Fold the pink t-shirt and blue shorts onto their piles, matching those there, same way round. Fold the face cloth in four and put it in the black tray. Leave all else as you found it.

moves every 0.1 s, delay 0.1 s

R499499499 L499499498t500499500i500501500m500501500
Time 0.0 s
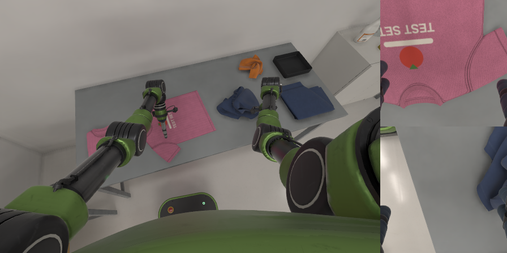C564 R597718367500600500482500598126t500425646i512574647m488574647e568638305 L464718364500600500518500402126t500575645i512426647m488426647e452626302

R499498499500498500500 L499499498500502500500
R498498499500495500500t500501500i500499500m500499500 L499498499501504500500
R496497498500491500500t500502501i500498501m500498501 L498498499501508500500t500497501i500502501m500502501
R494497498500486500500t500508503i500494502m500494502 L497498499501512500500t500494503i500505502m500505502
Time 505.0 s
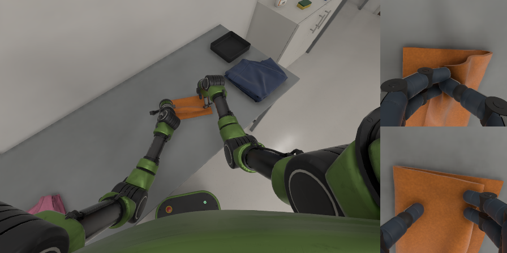C564 R520712396501600497543497410047t500467646i512531647m488531647e544644298 L471709378493592539478460589000t500503640i512499642m488493645e451651259

R499501500t500506499i500495499m500495499
R499501502t500505500i500495500
R498501503t500510497i500492498m500492498
R498501503t500520493i500484496m500484496
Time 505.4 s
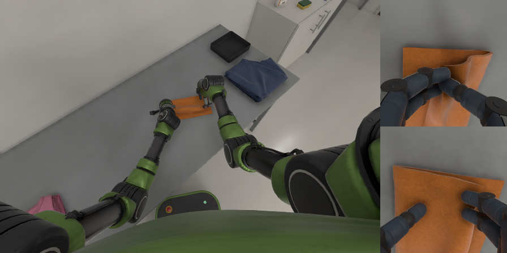C564 R520713397501600497543497410039t500472645i512528646m488528646e544644298 L471709378493592539478460589000t500503640i512499642m488493645e451651259

R498501502t500527489i500478493m500478493
R498501502t500522491i500481494m500481494
R498500503t500489507i500506504m500506504
R500498498t500490507i500506504m500506504
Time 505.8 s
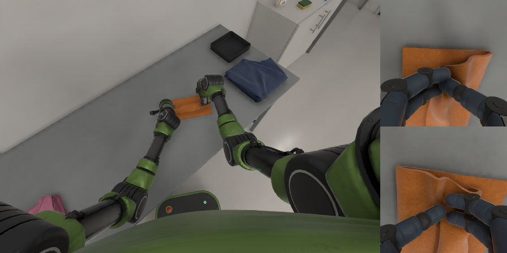C564 R519713398501600497543497410000t500497636i512508641m488508641e543643300 L471709378493592539478460589000t500503640i512499642m488493645e451651259

Rt500502501i500497500m500497500
Rt500520490i500484494m500484494
Rt500518491
Rt500512494i500489496m500488496
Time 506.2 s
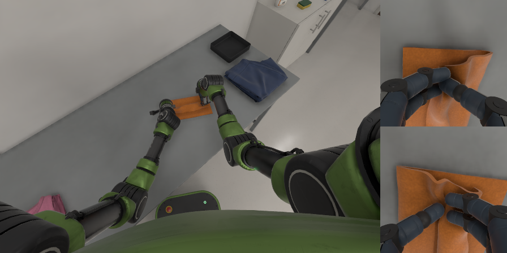C564 R519713398501600497543497410000t500496640i512507642m488508643e544643299 L471709378493592539478460589000t500503640i512499642m488493645e451651259

Rt500505499i500495499m500493498
Rt500500502i500500501m500497500
Rt500497503i500502502m500500501
Rt500497503
Rt500496503i500502502m500501501
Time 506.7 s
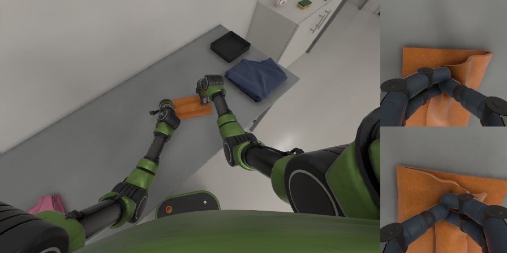C564 R519713398501600497543497410000t500496642i512506644m488507644e544643299 L471709378493592539478460589000t500503640i512499642m488493645e451651259

Rt500496502i500503501m500502501
Rt500496502i500502501
Ri500502501m500502501 L500499499498500500500
Rt500498501i500502501 L500498500495500499500
Rt500498501i500502501 L500498501491500499500
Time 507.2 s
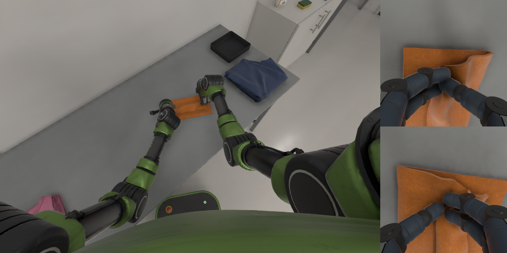C564 R519713398501600497543497410000t500491644i512508645m488508645e544643299 L471709378494593537478462590000t500503640i512499642m488493645e451651260

Rm500501501 L499498502488500498500
L499498503486500498500
Rm500501501 L498498504485500497500
L498499505484500497500
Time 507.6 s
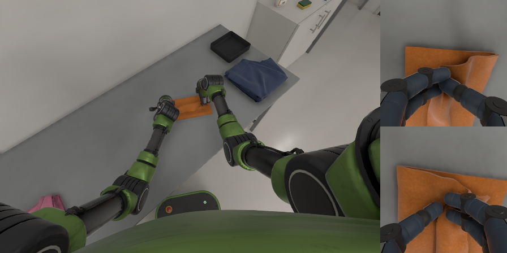C564 R519713398501600497543497410002t500490645i512509646m488509646e544643299 L470709378495597525477475594000t500503640i512499642m488493645e452649264

L498501506484500497500
Ri500501501 L498502507484500497500
L497503508486500497500
L498503507489500498500
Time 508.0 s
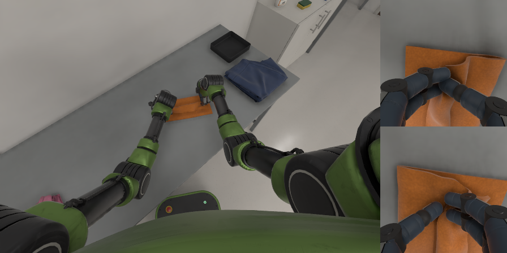C564 R519713398501600497543497410002t500490645i512510646m488510647e544643299 L470710381499600504476496597000t500503640i512499642m488493645e454644278

L498503505492500498500
L499502502495500499500
L499500501
hold
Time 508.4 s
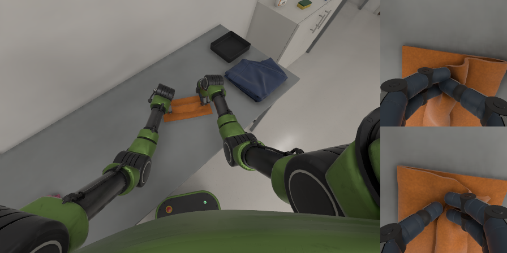C564 R519713397501600497543497410002t500490645i512509646m488510647e544643299 L469711382501600496476504597000t500503640i512499642m488493645e454641283

hold
R500500499
hold
L500499498
R500500498t500499500i500501500m500501500 L501500497
Rt500496501i500504500m500503500 L501500495
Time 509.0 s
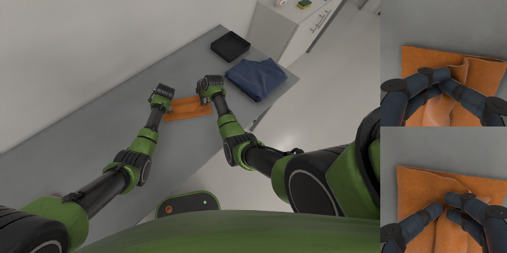C564 R519713397501600497543497410002t500490645i512509646m488510647e544643299 L469711382501600496476504597000t500503640i512499642m488493645e454641283

R501501497t500498500i500502500m500501500 L501500493
R502500496t500494501i500508501m500507501 L501500492
R502500495t500497500i500505501m500504500 L501500491
R502500495t500492500i500511501m500510500 L501500490
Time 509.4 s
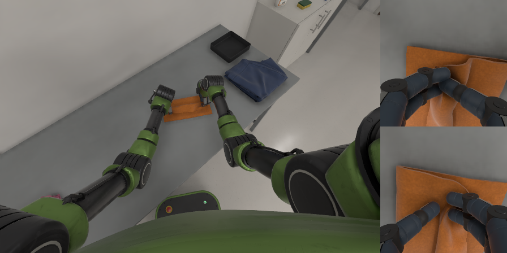C564 R520713397501600497543497410010t500486645i512513646m488514647e544643299 L470711380501600497476504597000t500503640i512499642m488493645e454642282

R501500495t500495500i500507501m500502500 L500500490
R501499496t500490500i500513500m500506500 L500500491
R502499495t500494500i500508500m500501500 L500501491
Rt500490500i500513500m500506500 L501501491
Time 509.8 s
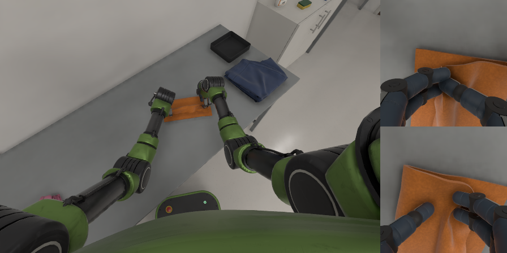C564 R520713396501600497543497410025t500478645i512521646m488520647e544644297 L470712377501600496476504597000t500503640i512499642m488493645e454643279

R502500495m500503500 L501501492
Rt500492500i500509500m500505500 L501500493
R501499496i500502500 L500500495
Rt500503499i500498500m500496499
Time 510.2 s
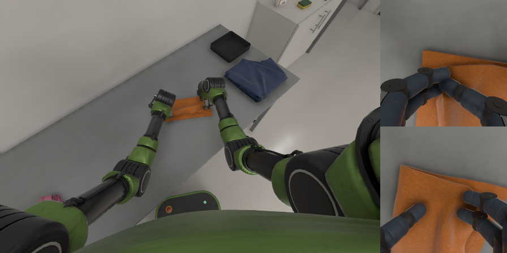C564 R521714394501600497543497410041t500469645i512532646m488524647e545645296 L470712375501600497476504597000t500503640i512499642m488493645e454645276

Rt500514498i500490499m500490498
Rt500523493i500483496m500483495
Rt500524491i500481495m500482494
Rt500513495i500488497m500488496
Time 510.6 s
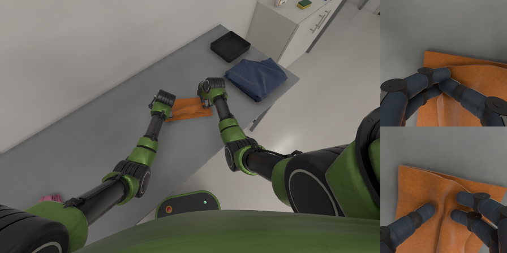C564 R521714394501600497543497410006t500489639i512516643m488509643e545645295 L470712375501600496476504597000t500503640i512499642m488493645e453645276

Rt500502501i500497500m500496500
Rt500496504i500502502m500499501
Rt500495504i500504503m500500502
Rt500495504i500504503m500502502
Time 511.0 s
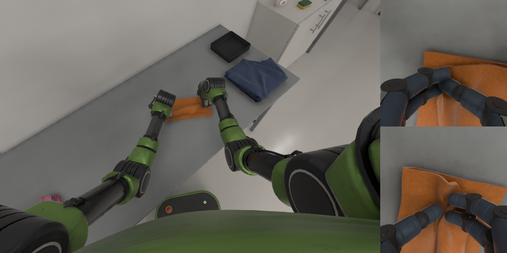C564 R521713394501600497543497410004t500489641i512514643m488508643e545645296 L470712375501600496476504597000t500503640i512499642m488493645e453645276

Rt500496503
Rm500501501
R500500499
hold
Rm500500501 Lt500485492i500510495
R500498499t500499501 L499499498t500490495i500506497m500513494
R500497498 L499499498501500500500t500502502i500495502m500502499
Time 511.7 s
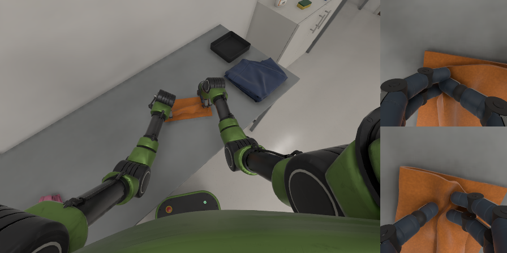C564 R521714394501600497543497410011t500485645i512517646m488510646e545645296 L470712375501600496476504597000t500503640i512499642m488493645e453645276

R501495497 L499499497t500511505i500488504m500494501
R501494496 L498498498t500514505i500487503m500492501
R501494497t500497500i500503501m500504501 L498497498t500516504i500489502m500490501
R501494497i500501501m500506500 L498497497t500507502m500495501
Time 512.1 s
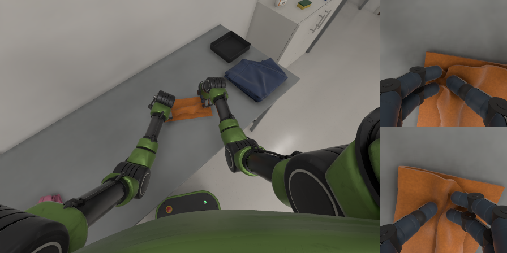C564 R521712393501600497543497410013t500484646i512517646m488510646e545645295 L470712374501600497476503597010t500514645i512487646m488487646e453645275

R502495497501499500500t500489500i500509500m500515500 Lt500505500i500494500m500495500
R502495496502499500500t500497500i500501500m500507500 L499498497i500495500m500496500
R502494496503498500500t500492500i500507500m500511500 L499498497t500504499i500494500m500494500
R502492496503498501500t500497500i500503500m500505500 L499496497m500496500
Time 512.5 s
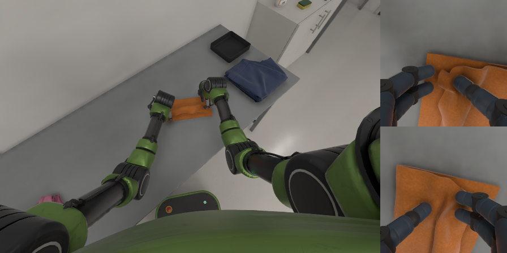C564 R522711393501600498544498410027t500477646i512522647m488521647e545646293 L470711374501600497476503597024t500521645i512480646m488480647e453646274

R502489496503498501500t500494500i500506500m500507500 L499492498501500500500t500506500i500494500m500494500
R503486496504498501500t500497500m500504500 L498487498502500501500m500496500
R504484497504497501500t500497500i500504500m500504500 L498483499503500501500t500505500i500495500m500495500
R504482497504497501500t500497500i500503500m500503500 L497480499504500501500t500504500i500496500m500496500
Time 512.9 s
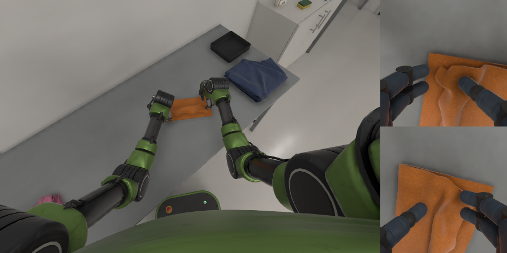C564 R523707392499600502546502411039t500471646i512528647m488528647e546647290 L469709373500600499476502597035t500527645i512474646m488474647e453646273

R505480497504497500500 L496477499504500501500t500504500i500496500m500496500
R505479497504497500500i500502500 L495476499504500501500t500503500i500497500m500497500
R506478498504498500500m500501500 L495476499505500501500
R506479499503498501500 L495477499505500501500
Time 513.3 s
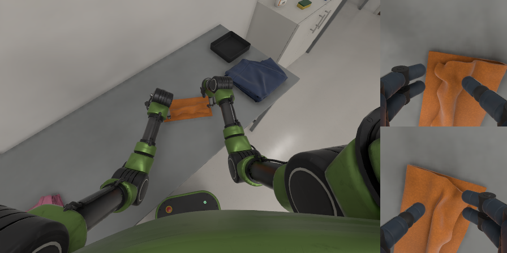C564 R525699391499600508550508414045t500469646i512530647m488530647e548649286 L468700373499600504476496597044t500531645i512470646m488470647e452648270

R506483499 L496480499504500501500
R504486499501499500500 L497485499503500501500
R502491499 L498491499502500500500
hold
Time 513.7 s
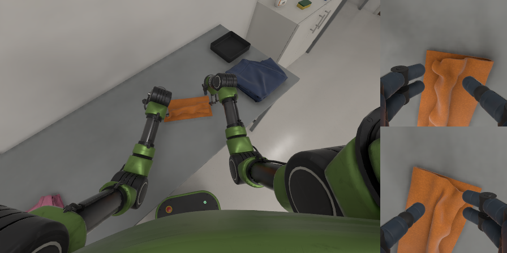C564 R526695391498600510551509414045t500469646i512531647m488530647e548649286 L467695374498600508476491597045t500531645i512470646m488470647e451648268

L499498499
hold
R500499499
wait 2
R496501500 L501501505
R491503501499499500500 L502503511499501500500
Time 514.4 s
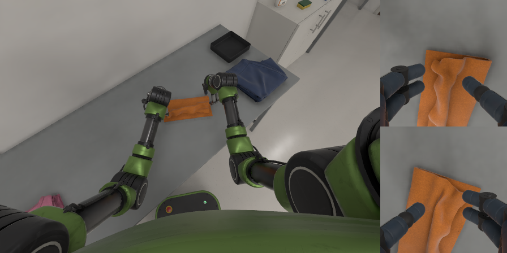C564 R527694391498600510551509414045t500469646i512531647m488530647e548649285 L466694374498600509476491597045t500531645i512470646m488470647e451648268

R485506502497499500500 L503506518497502500500
R481510503496498499500 L503510523496503500500
R480514503495499499500 L503514525496503499500
R481518502495498499500 L504517523496503499500
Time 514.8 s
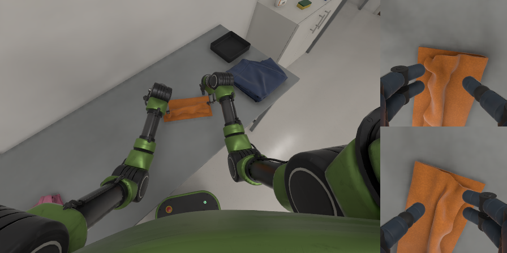C564 R523696392499600507552507415045t500469646i512531647m488530647e547648288 L467696379499600506478494597045t500531645i512470646m488470647e452646274

R485520500495499499500 L503520517496502499500
R489521498496499499500t500499500m500501500 L503521510496502499500t500501500i500499500m500499500
R493523497496499499500 L502523504497501499500
R495523497t500499500i500501500 L501523500497500499500t500501500
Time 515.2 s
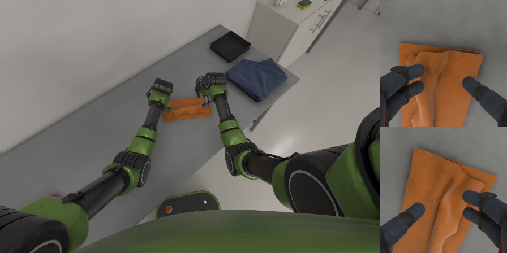C564 R517703392500600501553500415045t500468646i512531647m488531647e545646292 L469703385500600500481500598045t500532645i512470646m488470647e454641283

R498520497498500500500 L501520498i500499500m500499500
R499516497498500500500 L501515497498500500500
R500509498 L501509498
L501504498
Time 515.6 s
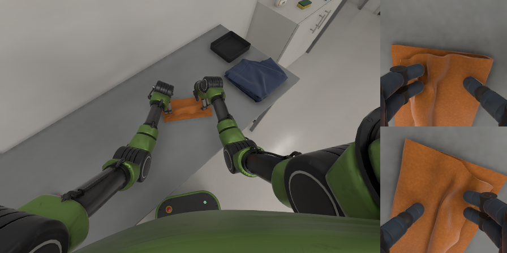C564 R516711392500600497554497416047t500468646i512531647m488531647e544645294 L469711386500600497481503598047t500532645i512469646m488469647e454639286

hold
hold
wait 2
L499500499500500499500
R500500499 L499500498
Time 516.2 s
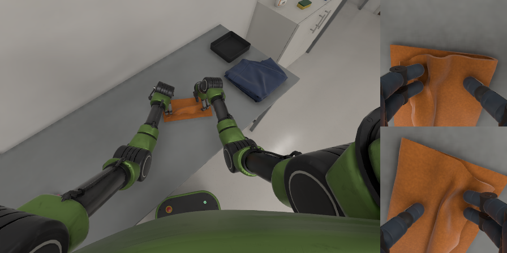C564 R516712392500600497554497416047t500468646i512531647m488531647e544645295 L469712386500600497481503598047t500532645i512469646m488468647e455639287

L499501498
hold
R500500499 L500501499
L500501499
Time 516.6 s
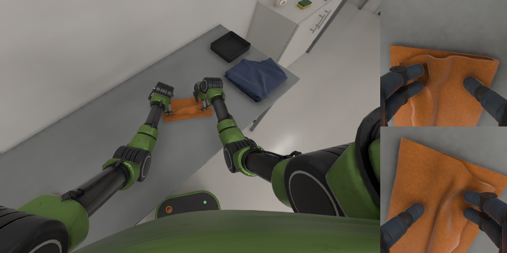C564 R516712392500600497554497416047t500468646i512531647m488531647e544645295 L469712385501600496481504598047t500532645i512469646m488468647e454639287

L500501499501500500500
Rt500498500i500502500m500502500 Lt500501500i500499500m500499500
L499500498501501500500
R500500498500498500500t500496500i500503500m500504500 L499499498500503500500t500503500i500497500m500497499
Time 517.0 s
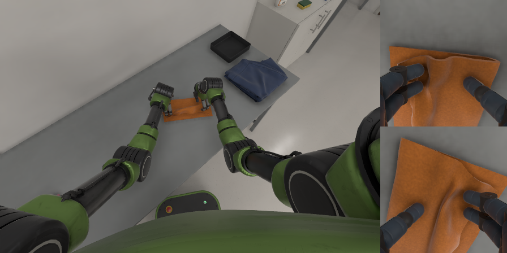C564 R516712392500600497554497416047t500467646i512532647m488532647e544645295 L469713385501600497481503598048t500533645i512468646m488468647e454639286

R501500498500497500500t500497500m500503500 L498500498500504500500
R502500497500496500500t500496500i500504500m500504500 L498500498500505500500t500504500i500496500m500496500
R503499498500496500500 L498500497500506500500m500496500
R503499497500496500500t500497500i500504500m500504500 L498500496500506500500t500504500i500496500m500495500
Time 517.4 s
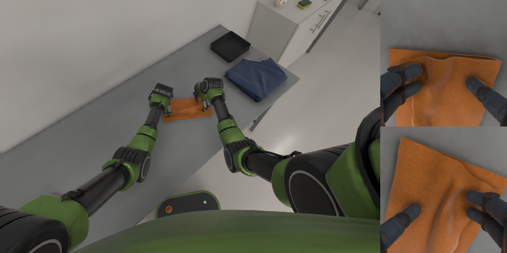C564 R516713391500600497556497417054t500464646i512535647m488535647e544645294 L469713385501600497485503599053t500536645i512466646m488465646e454639286

R502500497500497500500t500497500i500504500m500504500 L498501496500506500500m500495500
R502500497500497500500t500496500i500504500m500504500 L498501496500506499500t500503500i500497500m500494501
R502500497500497500500t500496500i500504500m500504500 L498501497500506499500m500495501
R502500497500497500500t500496500i500504500m500504500 L498500497500505499500t500503500i500497500m500494501
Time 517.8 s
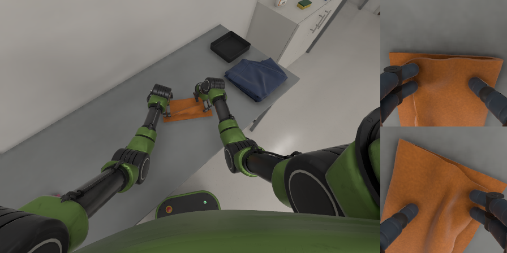C564 R517713391501600497560497420062t500460646i512539647m488539647e545646294 L468713384501600497493503600060t500539645i512462646m488461646e453640285

R502500498500497500500t500497500 L499500497501504500500
R502500498 L499501497501503500500
Lt500502500m500497500
L499500498500501500500t500502501
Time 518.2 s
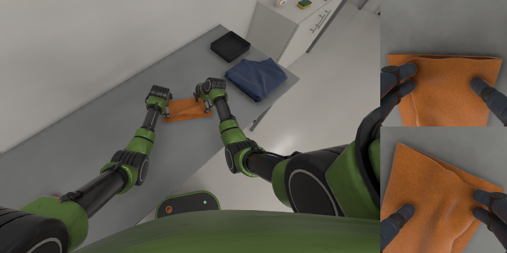C564 R518713390501600497562497422070t500456646i512543647m488543647e545646294 L468714383501600497498503600065t500541645i512460646m488458647e452641284

R500500499 Lm500498500
hold
hold
Lm500498500
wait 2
R500496499 L500496499m500498500
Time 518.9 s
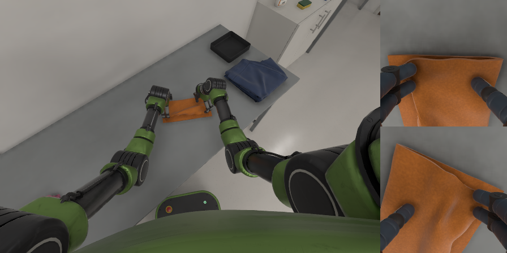C564 R518713390501600497562497422070t500456646i512543647m488543647e545646294 L468714383501600497499503600066t500542646i512460646m488459647e452641283

R500491499 L500491499t500501499
R500485499 L500485499
R500481499 L500480499t500500499m500499500
R500480499 L500479499t500499500m500501500
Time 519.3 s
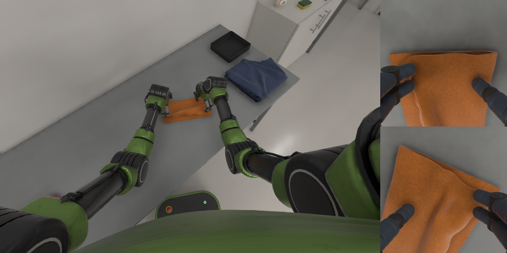C564 R518710390501600497563497422070t500456646i512543647m488543647e545646293 L468711383501600497499503600068t500543645i512459646m488457647e452641283

R500481498 L500480499m500502500
R500483499500499500500 L500483498
R499484500 L500484498500499500500
R499485501501498501500 L500486498500497501500
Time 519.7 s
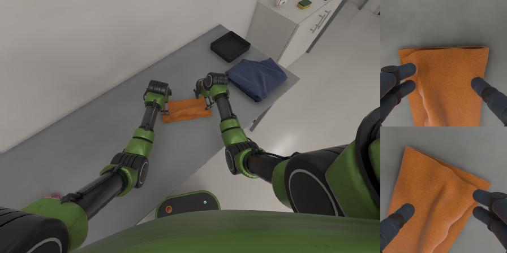C564 R518704390501600497563497422070t500456646i512543647m488543647e545646293 L468704383501600497499503600066t500542645i512459646m488459647e452642282

R499486501501498501500 L501486498501496501500
R499487501500497501500 L502486497501496501500
R499487502500497501500 L502486496501495501500t500499500i500501500m500501500
R499487502500496502500 L502487496501494501500
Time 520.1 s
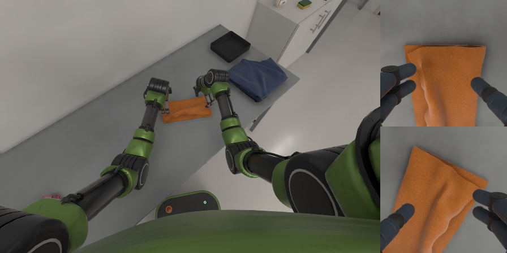C564 R518699391500600497565498424070t500456646i512543647m488543647e545646293 L468699383500600498494502600066t500542645i512459646m488459647e452642281

R499487502501496502500t500501500i500499500m500499500 L502488495501493501500
R498487503501495502500 L502488495502492501500
R498488504501494502500 L502488494502492501500t500499500i500501500m500501500
R498488504501494502500 L503488494502491501500
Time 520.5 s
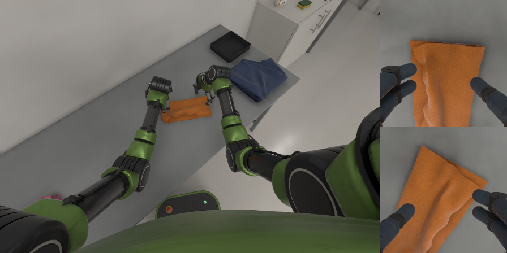C564 R518695392498600498569500427069t500456646i512542647m488543647e546645295 L469695381499600500486500599064t500541645i512460646m488460647e453643280

R498489505501493502500 L504489494502490501500
R498489505501493503500t500504500i500497500m500497500 L504490494503489501500
R498490505501492503500t500501500i500499500m500499500 L504490493503488502500t500499500m500501500
R498490506501492503500t500504500i500496500m500497500 L504491492503487502500
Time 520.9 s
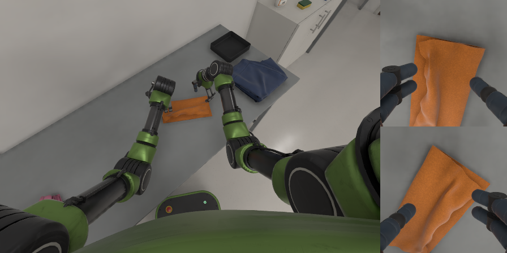C564 R517692394495600499575503434066t500458646i512541647m488541647e546644297 L470692380498600503474497596063t500541645i512461646m488460647e454644278

R497490507502492503500t500501500i500499500m500499500 L504491492503486502500
R497491507502491503500t500500499 L504492491503486501500m500501500
R497492506502490503500t500499500 L505492491504485501500
R497492507502490504500 L505492490504484501500i500501500
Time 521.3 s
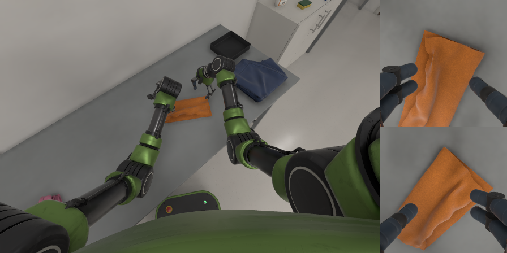C564 R516689397491600500581507442064t500459645i512540647m488540647e546643300 L472689377496600506459493591062t500540645i512461646m488461647e456644276

R497492508502489504500t500501500i500499500 L506493490504483501500t500499500
R497494508503489504500m500499500 L506494490505483501500t500496500i500503500m500503500
R496493509503488504500t500501500 L506494490505482501500t500499500i500500501m500501500
R496494509503488504500t500504500i500497500m500497500 L507494489505482501500t500496500i500503500m500503500
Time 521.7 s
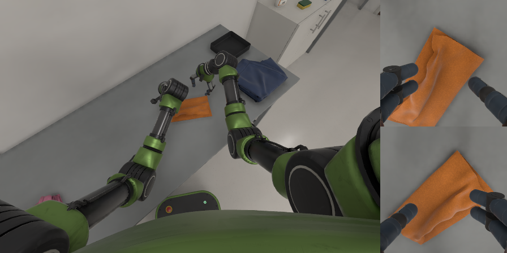C564 R515687400486599502588513455063t500460645i512539647m488540647e547640305 L474687374493599511439487578058t500538645i512462647m488462647e458645274

R496494510504488504500t500502500i500498500 L507494489506481500500t500499500i500501500m500501500
R496495510504487504500t500504500i500497500m500497500 L507495488506480500500t500501500
R496496510504487505500t500501500i500499500m500499500 L506496488507479500500t500501500i500501500
R496496511504486505500m500499500 L507497487507478500500
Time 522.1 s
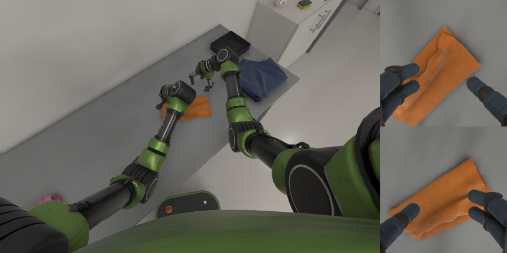C564 R513685404482598503593518467057t500463645i512537647m488537647e547638309 L476685371490598515425482563057t500537645i512463647m488463647e460645273

R496497511505486505500t500501500i500499500 L507498487507478499500t500499500
R495497511505486504500t500500501m500499500 L507498488507479499500m500501500
R496498509505488504500t500501500 L506498489506480499500
R496498507504490503500m500499500 L506498490505484499500
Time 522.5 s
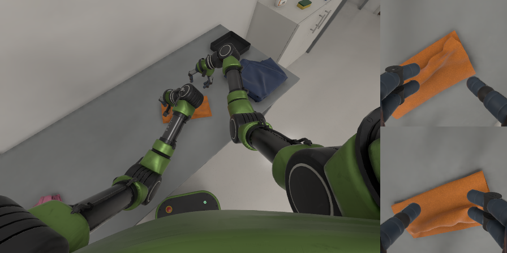C564 R512684408475597505596525486056t500463646i512536647m488537647e548632316 L479685366486597521410479537056t500537645i512464647m488464647e462645272

R498498505503492502500 L504499492504487499500
R498498503502495501500
Rt500499500
hold
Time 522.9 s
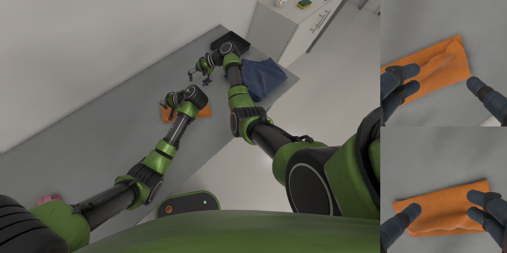C564 R511684410473596506596527494055t500464645i512536647m488536647e548630319 L480684365484596523406478526056t500537645i512464647m488464647e463645272

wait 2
L499499498
R499499498
B500499501
R499499497 L499500498 B501498501
R499499497 L498500498 B501497501
